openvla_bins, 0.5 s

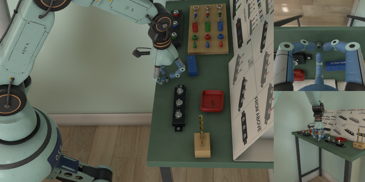R 105 -47 1366, 16 70 70, 59 -63 50, 19, tips 0 -17 132, 15 9 132, -15 9 132. Camera 958, -15 -70 -70

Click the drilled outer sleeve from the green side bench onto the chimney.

129 136 135 128 128 128 34 128 128 128 128 128 128 128 128 128
